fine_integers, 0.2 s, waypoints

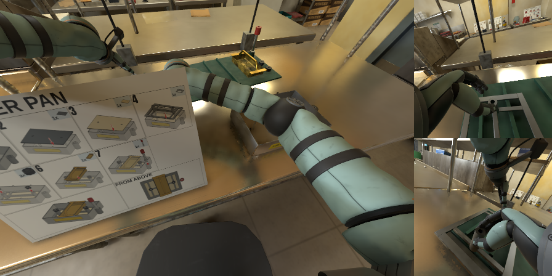R 577 199 943, -13 51 -85, 81 55 21, 13, tips 12 25 105, 20 52 106, 5 51 105. L 729 266 984, 32 -38 -87, -74 -67 2, 32, tips 13 -17 105, 20 -61 105, 6 -62 105. Base. Camera 183 -4 1284, 56 -5 -83, -6 -100 2
57728,19899,94307,-12033,-24368,-5903,1333,1208,2549,10451,2043,5194,10637,476,5089,10469,72865,26584,98360,25917,-11399,6751,3222,1300,-1699,10453,1975,-6139,10528,573,-6224,10504,0,0,0

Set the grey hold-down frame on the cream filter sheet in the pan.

57272,19747,94430,-11994,-24355,-5912,0,1591,5198,9367,1706,3411,9935,450,3946,9915,72986,25886,97975,25914,-11395,6764,3200,1293,-1725,10451,1980,-6193,10526,575,-6190,10508,1,0,-1
